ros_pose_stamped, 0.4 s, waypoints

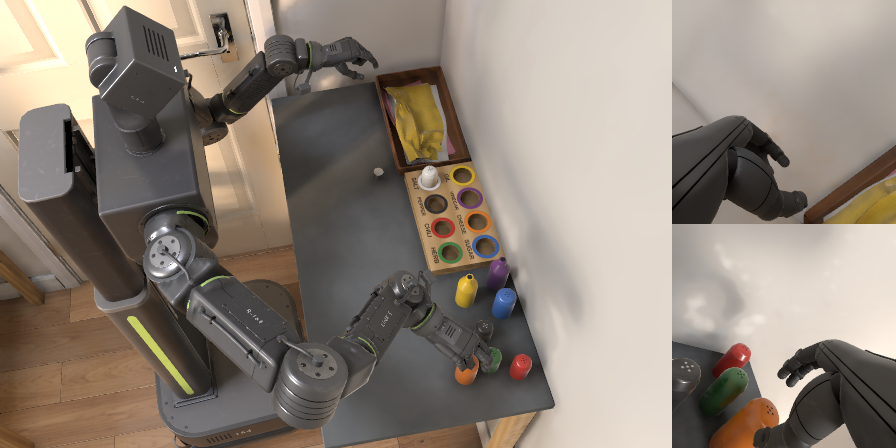R 529 -398 97, 24 -24 -94, 66 -67 34, 53, tips 13 7 105, 20 72 105, 6 72 106, -9 34 56, -18 33 50. L 508 266 197, 61 -2 -79, -79 3 -62, 17, tips 12 -19 105, 13 -61 106, 5 -36 62, -8 -34 55, -18 -33 50. Base. Camera 257 -789 1311, 7 52 -85, 97 -23 -6
right_pose: {position: {x: 0.5294, y: -0.3982, z: 0.0968}, orientation: {x: 0.913, y: 0.370, z: 0.064, w: 0.160}}
right_gripper: {position: 0.0528}
right_thumb: {thumb_x: 0.0130, thumb_y: 0.0065, thumb_z: 0.1046}
right_index: {index_x: 0.0199, index_y: 0.0721, index_z: 0.1053}
right_middle: {middle_x: 0.0057, middle_y: 0.0718, middle_z: 0.1057}
right_ring: {ring_x: -0.0086, ring_y: 0.0337, ring_z: 0.0556}
right_little: {little_x: -0.0178, little_y: 0.0332, little_z: 0.0498}
left_pose: {position: {x: 0.5076, y: 0.2662, z: 0.1971}, orientation: {x: -0.655, y: 0.682, z: -0.234, w: 0.227}}
left_gripper: {position: 0.0173}
left_thumb: {thumb_x: 0.0123, thumb_y: -0.0186, thumb_z: 0.1049}
left_index: {index_x: 0.0126, index_y: -0.0606, index_z: 0.1056}
left_middle: {middle_x: 0.0055, middle_y: -0.0363, middle_z: 0.0624}
left_ring: {ring_x: -0.0084, ring_y: -0.0340, ring_z: 0.0553}
left_little: {little_x: -0.0181, little_y: -0.0328, little_z: 0.0495}
base: {forward: 0.0000, left: 0.0000, turn_left: 0.000}

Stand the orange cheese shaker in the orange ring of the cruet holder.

right_pose: {position: {x: 0.5293, y: -0.3983, z: 0.0652}, orientation: {x: 0.912, y: 0.371, z: 0.066, w: 0.161}}
right_gripper: {position: 0.0530}
right_thumb: {thumb_x: 0.0131, thumb_y: 0.0063, thumb_z: 0.1046}
right_index: {index_x: 0.0198, index_y: 0.0723, index_z: 0.1053}
right_middle: {middle_x: 0.0057, middle_y: 0.0720, middle_z: 0.1057}
right_ring: {ring_x: -0.0087, ring_y: 0.0335, ring_z: 0.0549}
right_little: {little_x: -0.0176, little_y: 0.0333, little_z: 0.0498}
left_pose: {position: {x: 0.5075, y: 0.2664, z: 0.1968}, orientation: {x: -0.655, y: 0.681, z: -0.234, w: 0.226}}
left_gripper: {position: 0.0174}
left_thumb: {thumb_x: 0.0125, thumb_y: -0.0190, thumb_z: 0.1050}
left_index: {index_x: 0.0123, index_y: -0.0616, index_z: 0.1061}
left_middle: {middle_x: 0.0054, middle_y: -0.0363, middle_z: 0.0618}
left_ring: {ring_x: -0.0084, ring_y: -0.0340, ring_z: 0.0547}
left_little: {little_x: -0.0177, little_y: -0.0329, little_z: 0.0489}
base: {forward: 0.0001, left: -0.0001, turn_left: 0.000}
